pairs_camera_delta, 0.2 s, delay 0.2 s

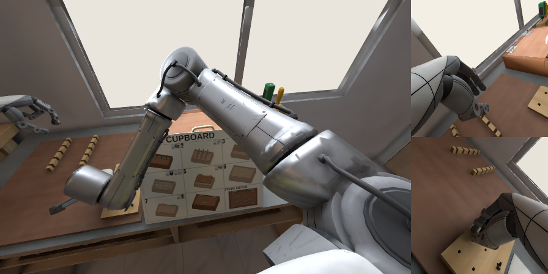R -343 209 579, -1 75 66, -50 -57 65, 0, tips 17 43 135, 26 58 135, 6 58 135, -11 44 68. L -522 -39 539, 25 62 74, -29 78 -55, 24, tips 15 -30 134, 26 -70 135, 6 -70 136, -11 -44 71. Base. Head -30 41. Camera 590, 0 -75 -66

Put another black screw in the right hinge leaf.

R: position x=+0 y=-11 z=-10 thumb thumb_x=+0 thumb_y=+3 thumb_z=-1 index index_x=-1 index_y=-1 index_z=-1 middle middle_x=+0 middle_y=-1 middle_z=+0 ring ring_x=+0 ring_y=+0 ring_z=+0 | L: grip=-1 thumb thumb_x=+0 thumb_y=+0 thumb_z=+0 ring ring_x=+0 ring_y=+0 ring_z=+0 | base forward=+0 left=+0 turn_left=+0.0
